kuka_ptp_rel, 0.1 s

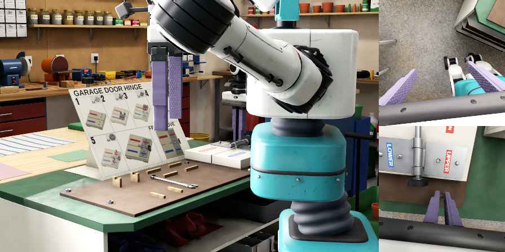R joints 90 97 -100 51 96 -82 -104, 218 -783 58, 0 0 -100, 84 -54 0, 12. L joints 126 59 -87 130 127 -103 76, 280 220 283, 0 0 -100, 0 -100 0, 128. Torso joints 392. Base. Camera 85 1201 437, 16 -97 -17, -99 -16 0

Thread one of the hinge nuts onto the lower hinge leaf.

R: PTP_REL {A1 1.72, A2 1.28, A3 3.04, A4 2.23, A5 -3.08, A6 -3.45, A7 -0.99}
R: GRIP(0.3)
L: PTP_REL {A1 0.10, A2 -0.03, A3 0.07, A4 -0.08, A5 0.13, A6 -0.09, A7 0.01}
SET_torso({t1 -0.8})
